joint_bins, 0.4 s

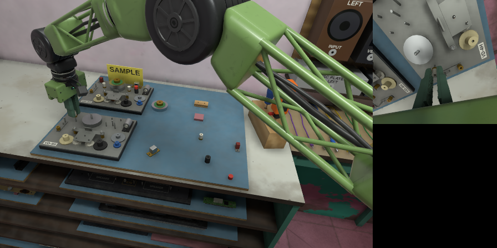R joints -16 64 52 0 63 -12, 1093 300 53, 0 0 -100, -47 88 0, 11. Torso joints 620. Base. Camera 386 444 556, 58 -52 -62, -62 -78 8

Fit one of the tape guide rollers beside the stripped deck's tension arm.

128 129 128 128 127 128 0 128 128 128 128
